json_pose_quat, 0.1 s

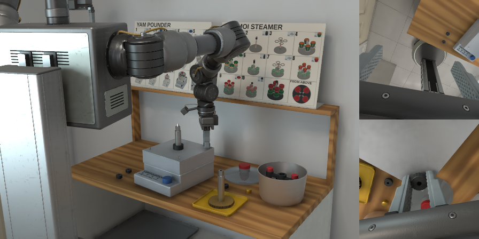R 564 -250 145, 0 0 -100, 90 44 0, 24. L 559 297 590, 0 0 -100, 0 -100 0, 110. Camera -965 -808 703, 88 39 -27, 39 -92 -3
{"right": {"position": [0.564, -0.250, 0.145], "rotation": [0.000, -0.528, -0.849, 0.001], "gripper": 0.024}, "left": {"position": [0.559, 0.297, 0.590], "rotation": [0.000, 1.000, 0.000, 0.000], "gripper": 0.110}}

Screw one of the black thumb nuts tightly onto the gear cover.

{"right": {"position": [0.564, -0.250, 0.143], "rotation": [0.000, -0.718, -0.696, -0.003], "gripper": 0.000}, "left": {"rotation": [0.000, 1.000, 0.001, 0.000]}}
